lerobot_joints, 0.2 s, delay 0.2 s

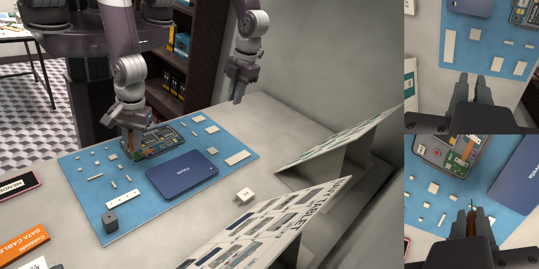R joints -9 44 20 99 1 17 -121, 450 -120 118, 1 0 -100, 77 63 1, 16. L joints 0 30 30 78 -1 42 -90, 514 201 217, 0 0 -100, -100 1 0, 14. Torso joints 863. Base. Camera 932 -361 578, -55 58 -60, 64 75 14
{"right_j1.pos": -9.1, "right_j2.pos": 43.5, "right_j3.pos": 20.3, "right_j4.pos": 98.5, "right_j5.pos": 1.2, "right_j6.pos": 16.7, "right_j7.pos": -121.4, "right_grip.pos": 17, "left_j1.pos": 0.4, "left_j2.pos": 30.4, "left_j3.pos": 29.8, "left_j4.pos": 77.6, "left_j5.pos": -0.8, "left_j6.pos": 41.7, "left_j7.pos": -90.4, "left_grip.pos": 15, "t1.pos": 863.0, "forward.pos": 0.0, "left.pos": 0.0, "turn_left.pos": 0.0}

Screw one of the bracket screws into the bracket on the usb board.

{"right_j1.pos": -16.6, "right_j2.pos": 40.7, "right_j3.pos": 23.4, "right_j4.pos": 102.2, "right_j5.pos": 2.6, "right_j6.pos": 12.9, "right_j7.pos": -160.4, "right_grip.pos": 10, "left_j1.pos": 0.3, "left_j2.pos": 30.4, "left_j3.pos": 29.8, "left_j4.pos": 77.6, "left_j5.pos": -0.8, "left_j6.pos": 41.7, "left_j7.pos": -90.3, "left_grip.pos": 15, "t1.pos": 862.9, "forward.pos": 0.0, "left.pos": -0.1, "turn_left.pos": 0.0}
